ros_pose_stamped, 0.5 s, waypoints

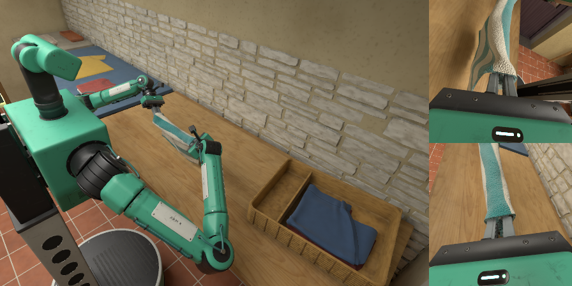R 509 -130 198, 28 83 -49, 88 -2 47, 9. L 502 126 209, -19 -79 -58, -94 -2 33, 8. Base. Camera -72 -829 915, 56 55 -62, 72 -70 4
right_pose: {position: {x: 0.5087, y: -0.1303, z: 0.1980}, orientation: {x: -0.531, y: -0.679, z: -0.479, w: 0.168}}
right_gripper: {position: 0.0090}
left_pose: {position: {x: 0.5022, y: 0.1260, z: 0.2087}, orientation: {x: 0.684, y: -0.569, z: 0.200, w: 0.410}}
left_gripper: {position: 0.0081}
base: {forward: 0.0000, left: 0.0000, turn_left: 0.000}

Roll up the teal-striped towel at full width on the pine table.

right_pose: {position: {x: 0.5642, y: -0.1260, z: 0.1540}, orientation: {x: -0.537, y: -0.689, z: -0.462, w: 0.152}}
right_gripper: {position: 0.0053}
left_pose: {position: {x: 0.5582, y: 0.1311, z: 0.1561}, orientation: {x: 0.677, y: -0.570, z: 0.206, w: 0.417}}
left_gripper: {position: 0.0002}
base: {forward: 0.0000, left: -0.0002, turn_left: 0.000}
